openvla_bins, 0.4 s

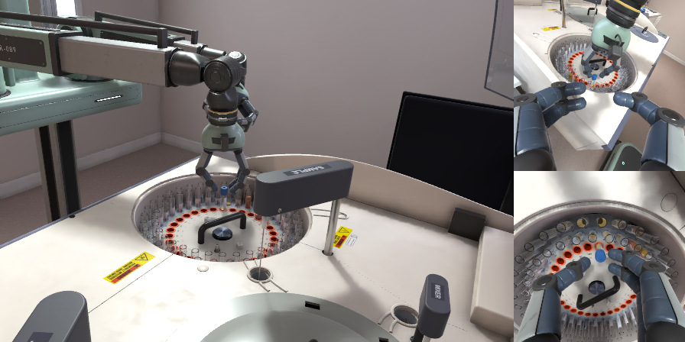R -73 32 889, -3 90 43, 99 -5 16, 24, tips 0 -21 145, 12 20 147, -12 20 147. L -68 -114 982, -3 76 -65, -95 -24 -23, 34, tips 0 26 129, 12 -25 131, -12 -25 131. Camera 388, 8 -92 -40

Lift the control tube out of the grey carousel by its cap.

128 130 128 128 128 128 49 128 128 128 128 128 128 128 128 128 128 128 128 128 128 128 69 128 128 128 128 128 128 128 128 128
